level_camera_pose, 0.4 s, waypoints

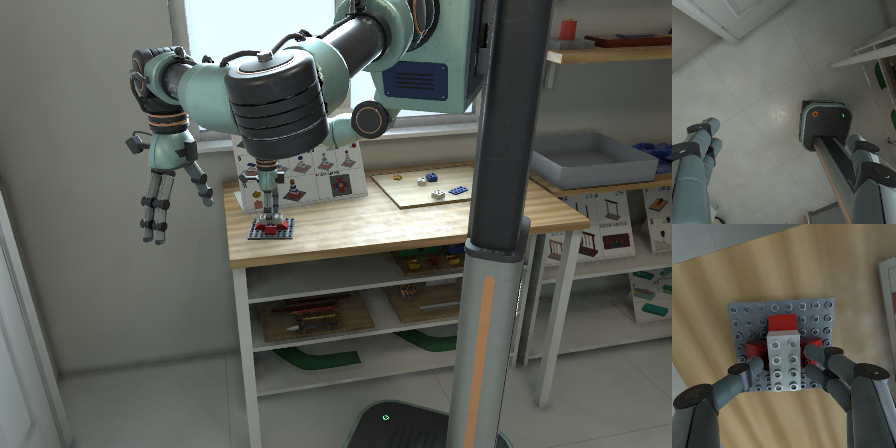R -195 669 1465, 1 100 2, -1 -2 100, 42, tips 0 -30 145, 12 29 146, -12 29 146. L -259 382 837, 0 100 0, 37 0 93, 126, tips 0 75 145, 12 -74 147, -12 -74 147. Base. Camera 717, 0 43 90, 100 1 0
R451667616501600502499498600042t500500500i500500500m500500500 L435595459500600500537500593126t500500500i500500500m500500500 B500500500

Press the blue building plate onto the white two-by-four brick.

R451664616501600502499498600045t500498501i500502501m500502500 L435596459500600500537500593126
